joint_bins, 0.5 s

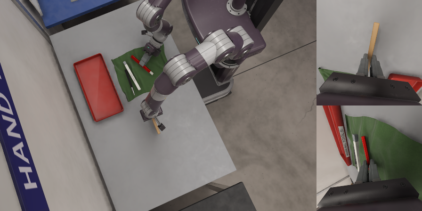R joints -26 66 35 106 0 -79 -90, 396 -23 20, 70 34 -63, -56 -28 -78, 8. L joints 12 46 27 85 0 22 -101, 460 271 73, -1 0 -100, 100 1 -1, 12. Torso joints 794. Base. Camera 514 528 1462, -7 -21 -98, -93 38 -1

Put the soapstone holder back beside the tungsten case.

128 129 128 127 128 129 128 62 128 128 128 127 128 128 128 0 128 128 128 128
